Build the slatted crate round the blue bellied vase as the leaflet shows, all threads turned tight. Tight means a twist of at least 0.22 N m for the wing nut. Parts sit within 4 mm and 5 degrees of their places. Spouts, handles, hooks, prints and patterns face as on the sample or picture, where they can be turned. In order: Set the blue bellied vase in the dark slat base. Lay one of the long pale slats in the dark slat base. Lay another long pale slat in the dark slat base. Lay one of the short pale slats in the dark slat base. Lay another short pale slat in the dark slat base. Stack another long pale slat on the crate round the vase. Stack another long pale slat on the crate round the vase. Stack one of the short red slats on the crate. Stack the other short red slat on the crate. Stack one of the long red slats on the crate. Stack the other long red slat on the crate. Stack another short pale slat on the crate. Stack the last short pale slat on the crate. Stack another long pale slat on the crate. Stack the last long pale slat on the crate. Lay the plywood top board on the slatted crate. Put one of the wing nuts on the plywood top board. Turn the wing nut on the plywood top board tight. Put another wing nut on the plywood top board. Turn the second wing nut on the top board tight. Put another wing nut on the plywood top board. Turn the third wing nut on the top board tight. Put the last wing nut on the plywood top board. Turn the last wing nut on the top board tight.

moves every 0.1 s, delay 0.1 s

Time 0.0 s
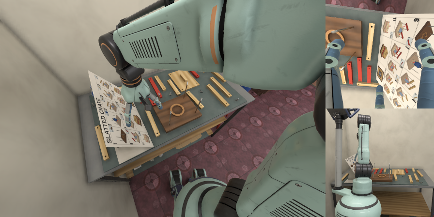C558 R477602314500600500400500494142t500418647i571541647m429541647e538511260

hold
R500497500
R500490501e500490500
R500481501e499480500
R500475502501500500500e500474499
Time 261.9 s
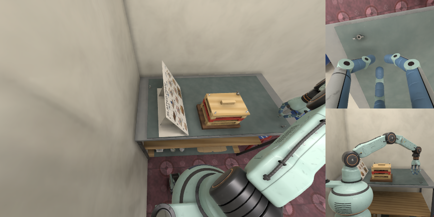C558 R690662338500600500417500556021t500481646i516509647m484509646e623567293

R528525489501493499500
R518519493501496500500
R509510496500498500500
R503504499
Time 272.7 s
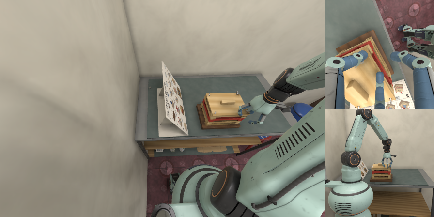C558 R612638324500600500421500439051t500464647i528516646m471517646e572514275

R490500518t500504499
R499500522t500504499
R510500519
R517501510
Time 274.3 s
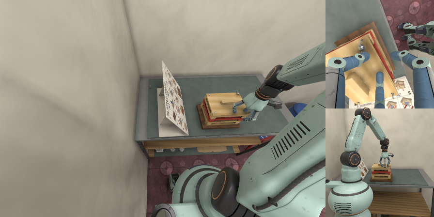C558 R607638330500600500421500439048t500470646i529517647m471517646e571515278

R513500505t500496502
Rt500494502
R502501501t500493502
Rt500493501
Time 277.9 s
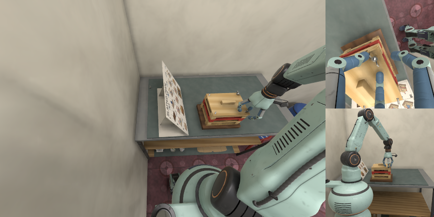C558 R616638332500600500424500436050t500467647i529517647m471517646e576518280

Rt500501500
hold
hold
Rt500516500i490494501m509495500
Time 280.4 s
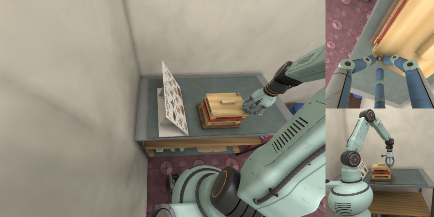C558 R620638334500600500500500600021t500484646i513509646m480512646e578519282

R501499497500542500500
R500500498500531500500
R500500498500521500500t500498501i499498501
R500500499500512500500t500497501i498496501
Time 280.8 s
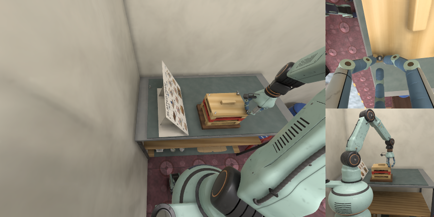C558 R620638333500600500560500580021t500484646i514509646m480512646e578519281

Rt500496502i497495501
Ri494495500
Ri491496498
R499500499500503500500i489498495
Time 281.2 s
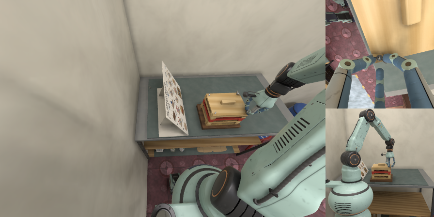C558 R620638333500600500568500573022t500482647i516506649m480512646e578519281

R499500498500518500500
R499500497500534500500
R499500496500541500500
R499500495500542500500
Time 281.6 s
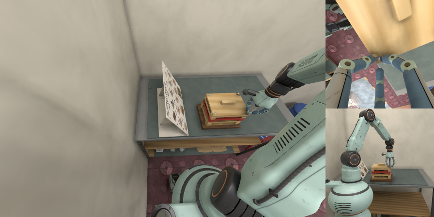C558 R620638332500600500585500553021t500482647i513506648m480512646e578519281

R498500496500538500500t500502499i500502498
R498500497500531500500t500503498i498503497
R499500497500523500500t500504497i498505497
R500499499500516500500i492505495
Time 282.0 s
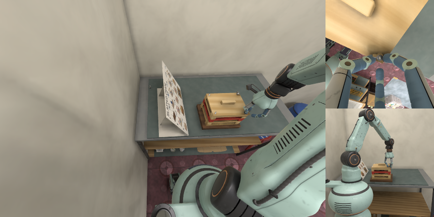C558 R619638331500600500600500499023t500483647i518507648m480512646e577518280

R500499500500509500500i487505495
Rt500499501i482504495
Rt500496503i482504497
R501500498500500500500t500493505i485504499
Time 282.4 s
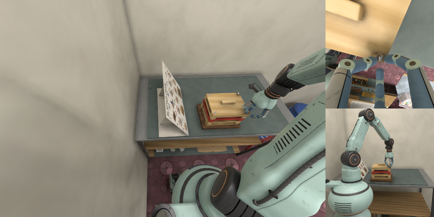C558 R619638331500600500599500484021t500486644i516510646m480512646e577518280

Rt500492505i487501499
R500500498i489497498
R498500498500512500500t500498501i491493497
R496501498500528501500t500504497i494490495
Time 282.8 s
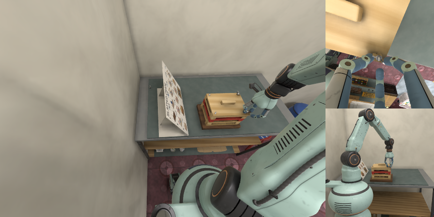C558 R619638331500600500599500483024t500478650i511511648m480512646e577518280

R495501498500537501500t500509493i499489495
R494501499500540500500t500510492i504490496
R495500501500536500500t500511491i504493496
R497499502500531500500t500510493i500499496
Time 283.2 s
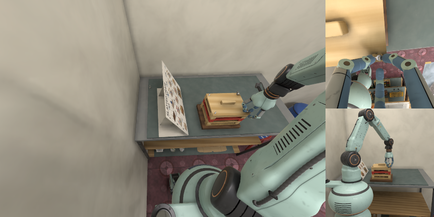C558 R617638331500600500578500438022t500483645i517504648m480512646e576518280

R499500503500525500500t500505499i493504496
R500500503500518500500
R501499502500510500500
R502500500
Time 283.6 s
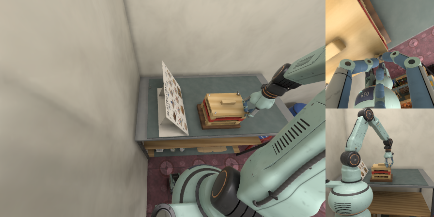C558 R616638331500600500550500413019t500490641i519504645m480512646e576517280

hold
hold
R501500501500523500500
R499500503500544500500
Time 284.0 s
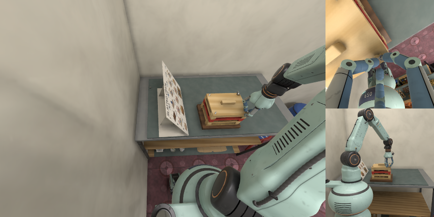C558 R616638332500600500547500412018t500490642i519504645m480512646e576517280

R499501503500546500500t500486507i488506501
R499500502500539500500t500480509i484509500
R499500502500529500500t500477509i483509500
R499502502500521500500t500473508i483509500
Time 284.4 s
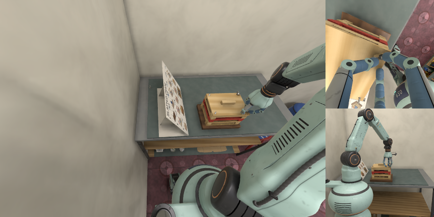C558 R615638333500600500487500401020t500488644i518503647m480512646e575518280

R498503500500512501500t500485504i482508498
Rt500507498i482508496
Rt500516495i483508493
Rt500517495i487511495
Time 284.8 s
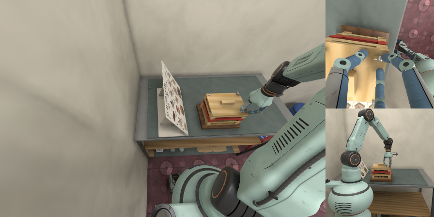C558 R616637334501600501468501405033t500465652i515504649m480512646e575518280

R495503499499499501500t500510497i491513496
R496502496499494501500t500506498i492514496
R498502492500489501500t500508497i492513496
R499501494500487501500t500509496i491512496
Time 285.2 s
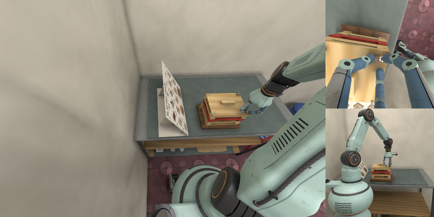C558 R616638333501600500472500404023t500480648i514507647m480512646e575518280

R500498497499485500500t500510495
R500492498499483500500t500509495i493506500
R500487497500483500500i497497502
R500491498500488500500t500503499i500484502
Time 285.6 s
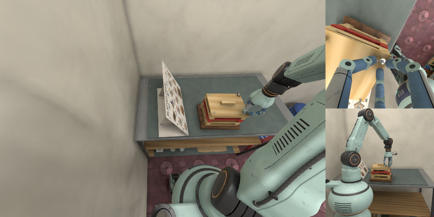C558 R616637332500600500493500400021t500486645i508518644m480512646e575517279

R500497500t500495503i506489502
Rt500493504i505494501
Rt500494503i504501500
hold
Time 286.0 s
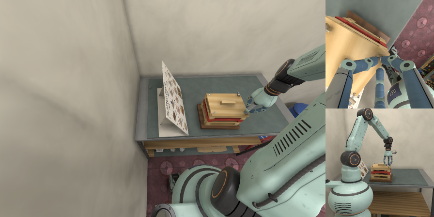C558 R616634332500600500503500400016t500486645i511506647m480512646e575516278

Rt500498501
hold
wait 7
R499500499500478500500
R499499498500456500500
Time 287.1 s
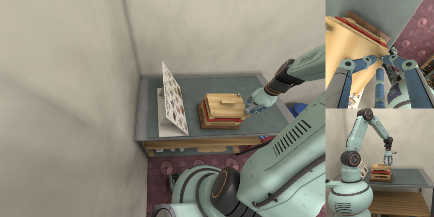C558 R616634332500600500503500400021t500483647i513507647m480512646e575516278

R499499497500449500500
R500500497500447500500
R501500497500448500500
R501500498500448500500
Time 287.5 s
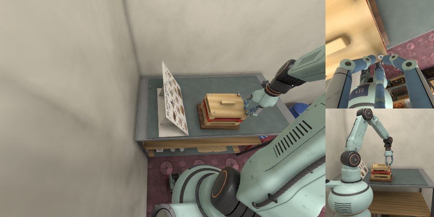C558 R616634331500600500569500427021t500483647i513507647m480512646e574516278

R501500498500448500500
R502500499500448500500
R503500500500447500500
R503500500500447499500
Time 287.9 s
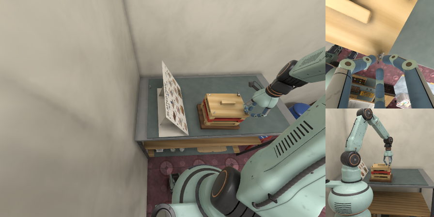C558 R616634330500600500600500497021t500483647i513507647m480512646e575516277

R503500501500447499500
R502500502499448500500
R502500502499448500500
R501500503500448500500
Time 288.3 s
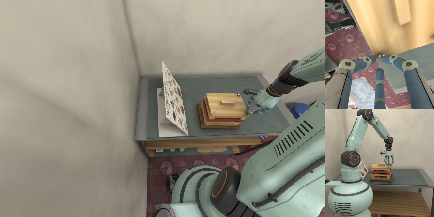C558 R618634331500600500571500570021t500483647i513507647m480512646e575516278

R500500504500448500500
R500500504500447500500
R499500503500447500500
R498500503500451499500
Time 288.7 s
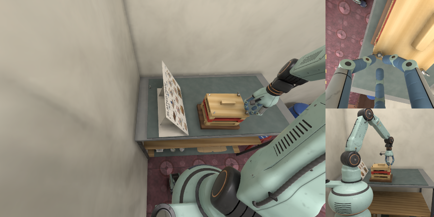C558 R618634332500600500500500600021t500483647i513507647m480512646e576517279

R499500502500469499500
hold
R500500500
hold
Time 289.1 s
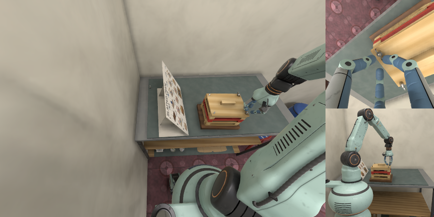C558 R617634333500600500455500589021t500483647i513507647m480512646e575517279

R500501500500500500500
R500505500500498500500
R500509500500496500500
R499510500
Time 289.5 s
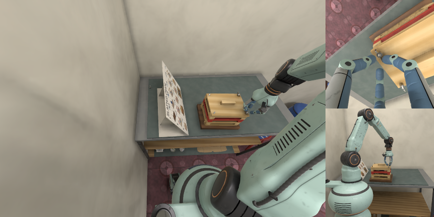C558 R617635333500600500453500588021t500483647i513507647m480512646e576517279

R500508500
R500505500
hold
hold
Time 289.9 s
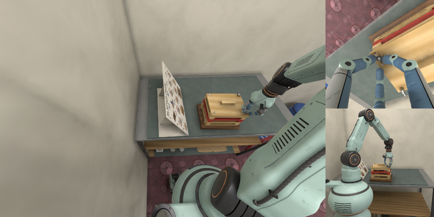C558 R617638333500600500451500587021t500483647i513507647m480512646e577518281

hold
R502500499500522500500
R504500498500544501500
R504500497500550501500
R503500496500550500500
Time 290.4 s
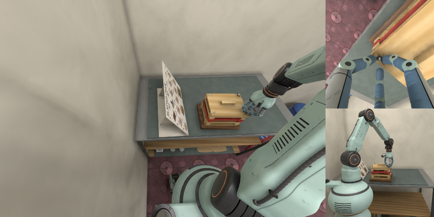C558 R618638332500600500482500598021t500483647i514507647m480512646e577518281

R502500496500545500500i497501499
R501500497500537500500t500499500i491502498
R500500497500528500500i486503496
R500500498500520500500t500497500i481503494
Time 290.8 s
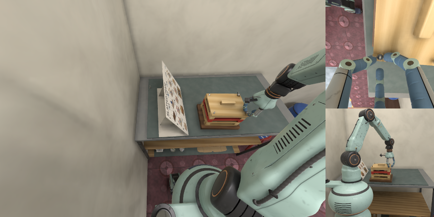C558 R619638331500600500547500588023t500484646i519507648m480512646e577518280

R499501500500511500500t500495501i475503492
R499501501500505500500t500492502
hold
hold
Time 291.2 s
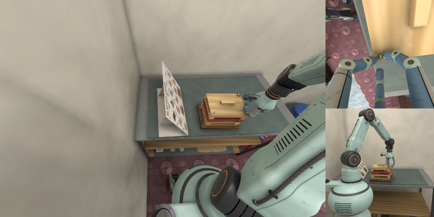C558 R619638330500600500562500578025t500485645i523505649m480512646e577518280

R498500502500486500500t500499501i486500497
R497500504500471499500t500501500i500501500
R497500504499466499500i502499500m503498500
R497498503499465500500m504498500
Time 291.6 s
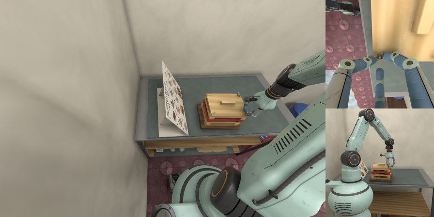C558 R619638331500600501543499590023t500484646i519506648m480512646e577518280

R497492503500471500500m504498500
R498485502500478500500
R499479501500489500500t500498500i500502500
R499473503500497500500i497503499
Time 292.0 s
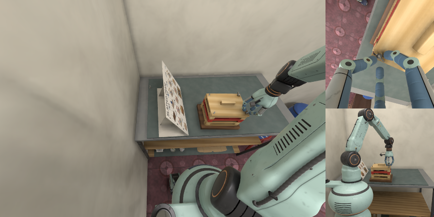C558 R618635332500600500500500600021t500485645i523505649m484510646e576517279

R497470516500499500500t500497501i495504499
R494469531i495503498
R491473543500499500500
R489479549500498500500i498501499
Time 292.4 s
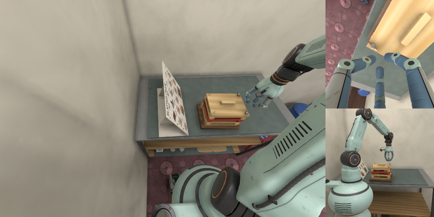C558 R617622339500600500497500600021t500483646i519509648m484509646e573516278

R488487552500498500500t500499500m499500500
R488495555500498500500i499500500
R489507554500497501500
R489519551501497501500
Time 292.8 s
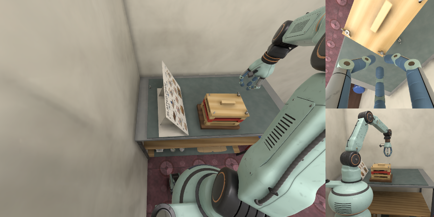C558 R611615362500600499494501600021t500482646i517509647m484509646e574522290

R491532543501498500500
R492541536501498500500
R494548529501497500500
R495552522501497500500
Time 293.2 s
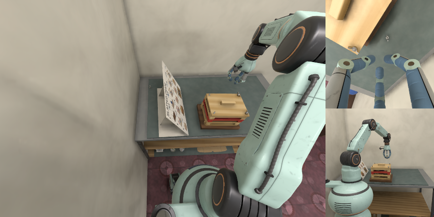C558 R607628381500600499490501599021t500481646i516509647m484509646e576536306

R497553515501498500500
R498555511501498500500
R499555508501498500500
R499554505501498500500
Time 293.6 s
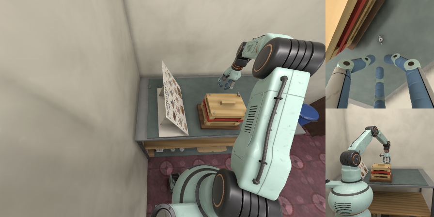C558 R605651389500600499486501599021t500481646i516509647m484509646e578550316

R499546503
R500536501501499499500
R500520500
R500507500
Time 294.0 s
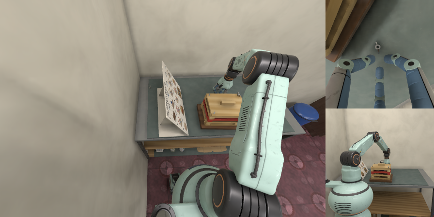C558 R605672390500600500484500599021t500481646i516509647m484509646e580562322

hold
hold
R501506499500501501500
R501513498500502501500
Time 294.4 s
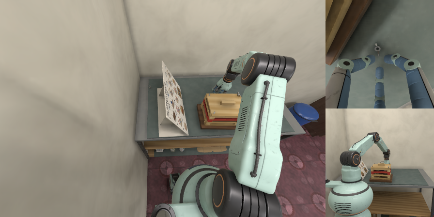C558 R605674391500600500484500599021t500481646i516509647m484509646e580563322

R501516498500502500500
R500514499
hold
R500502500
